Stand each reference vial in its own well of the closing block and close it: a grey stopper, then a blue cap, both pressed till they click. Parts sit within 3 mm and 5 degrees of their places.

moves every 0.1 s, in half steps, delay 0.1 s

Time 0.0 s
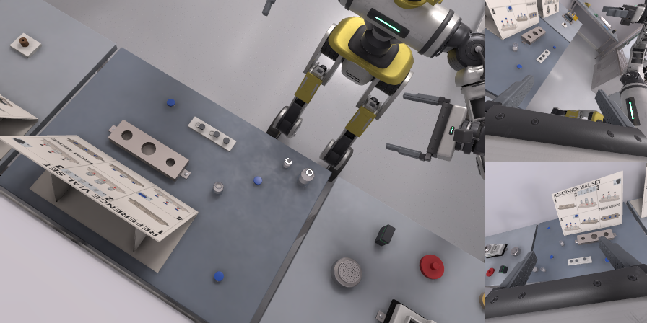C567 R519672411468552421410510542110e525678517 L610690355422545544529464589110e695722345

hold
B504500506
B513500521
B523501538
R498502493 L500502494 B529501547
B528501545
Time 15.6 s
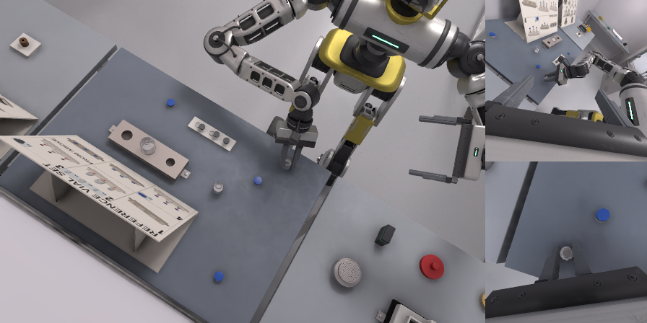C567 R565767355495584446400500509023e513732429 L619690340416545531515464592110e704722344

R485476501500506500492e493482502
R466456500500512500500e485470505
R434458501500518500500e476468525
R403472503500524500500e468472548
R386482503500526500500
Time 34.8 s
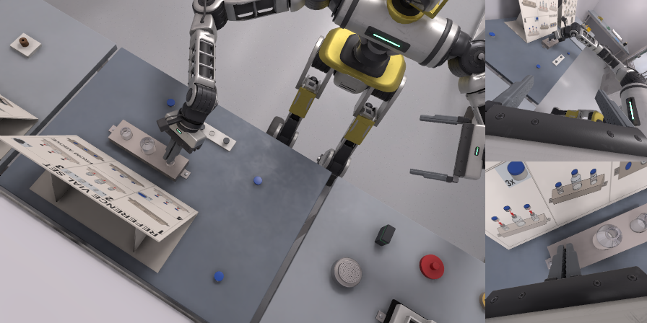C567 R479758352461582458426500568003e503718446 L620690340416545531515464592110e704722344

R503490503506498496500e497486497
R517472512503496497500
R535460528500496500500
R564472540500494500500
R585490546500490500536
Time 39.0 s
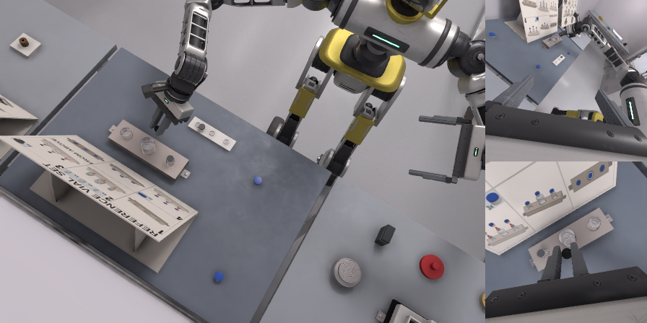C567 R470747368458583464435500576017e501711458 L619690340416545531515464592110e704722344

hold
hold
R478504479
R459508462
R467512467
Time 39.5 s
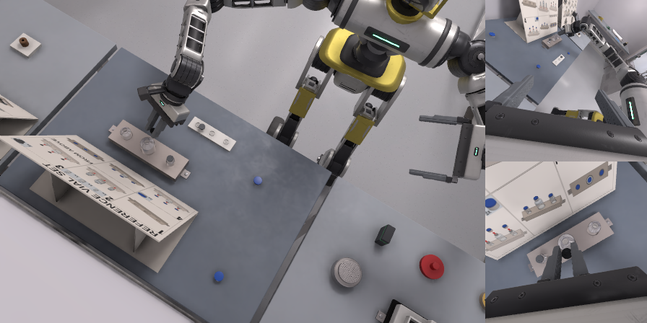C567 R465748363458584464435500576017e501713453 L619690340416545531515464592110e704722344

R483512483
R493516495
R498520499
R500514500
hold
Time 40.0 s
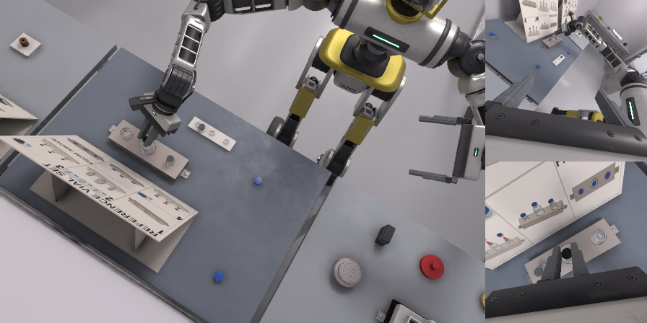C567 R463752361458583464435500576018e502714451 L619690340416545531515464592110e704722344

hold
hold
R500500500500500500510
R500500500500500500508
R500500500
R500490500
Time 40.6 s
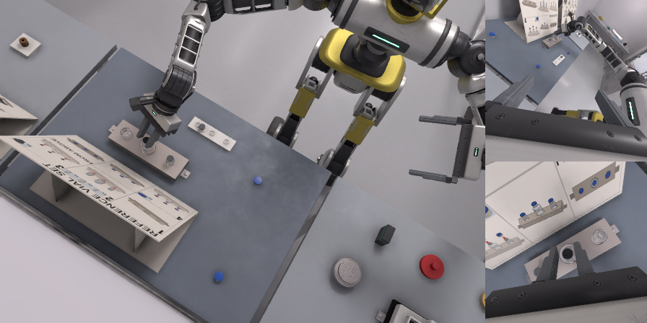C567 R463752361458583464435500576026e502714451 L619690340416545531515464592110e704722344

R500482500
R500484500
hold
R500498500
R500500500500500500481
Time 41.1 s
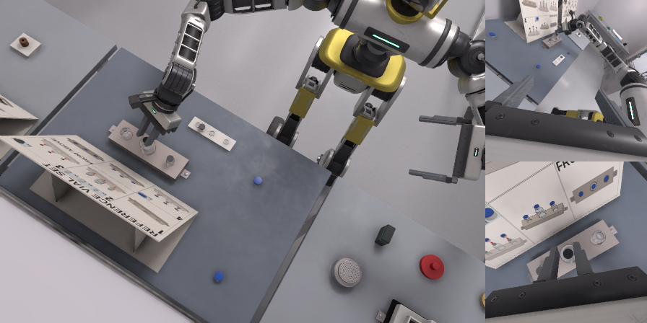C567 R463749361458583464435500576026e502713451 L619690340416545531515464592110e704722344

hold
hold
hold
hold
R500508500
R500516500
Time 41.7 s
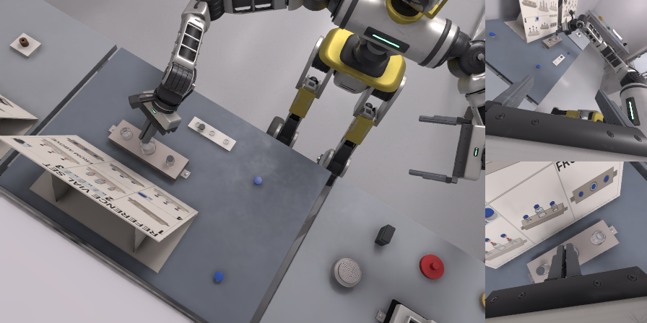C567 R463750361458583464435500576004e502714451 L619690340416545531515464592110e704722344

R500522500
R500524500
R502532501
R502538501
hold
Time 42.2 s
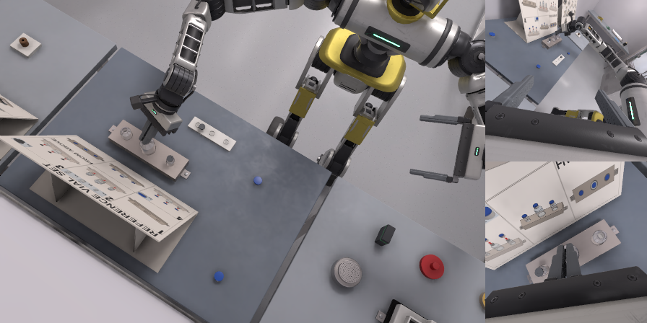C567 R463751361456582462435501576004e502714452 L620690340416545531515464592110e704722344

hold
hold
R500514500
R503492503
R517474512
